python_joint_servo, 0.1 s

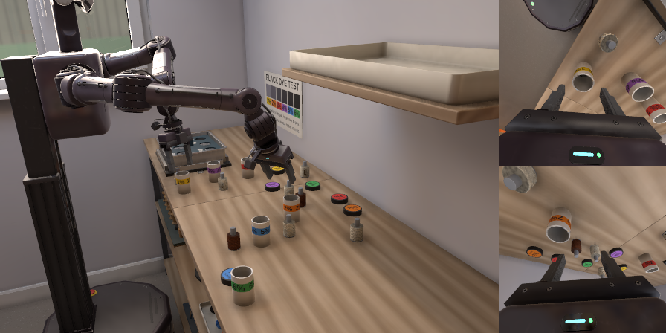R joints 95 61 -107 61 -56 26 57, 626 -452 124, 37 32 -87, -65 76 0, 68. L joints 103 -9 -106 95 -65 4 140, 361 -155 105, 9 -14 -99, 83 56 0, 67. Torso joints 731. Base. Camera 246 -1588 587, 23 91 -33, 96 -26 -6
right.servo_j([1.664, 1.064, -1.869, 1.057, -0.976, 0.456, 0.996])
right.gripper.move(0.068)
left.servo_j([1.801, -0.160, -1.849, 1.664, -1.126, 0.069, 2.438])
left.gripper.move(0.067)
torso.move(0.731)
base.move(0.000, 0.000, 0.000)

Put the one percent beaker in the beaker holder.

right.servo_j([1.640, 1.025, -1.923, 0.912, -0.906, 0.516, 1.019])
left.servo_j([1.801, -0.158, -1.848, 1.666, -1.126, 0.068, 2.438])
